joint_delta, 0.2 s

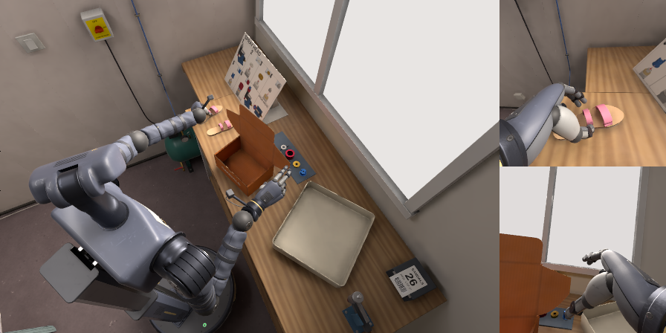R joints -10 4 -6 132 -23 -33 51, 524 -199 253, 84 22 -50, 54 -45 71, 96, tips 15 -12 123, 23 106 124, 6 106 125, -10 40 66, -22 39 60. L joints 50 26 -53 48 3 -61 126, 740 387 38, 54 -4 -84, -13 -99 -3, 47, tips 15 -17 124, 24 -79 125, 6 -79 125, -10 -40 66, -21 -39 59. Torso joints 801. Base. Camera 61 -441 1223, 39 31 -86, 60 -80 -2

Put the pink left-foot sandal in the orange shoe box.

Rt500500500i500500500m500500500r500500500l500501501 L499482498456487529510507t500505500i500498500m500498500r500500501l500500501 B500500500
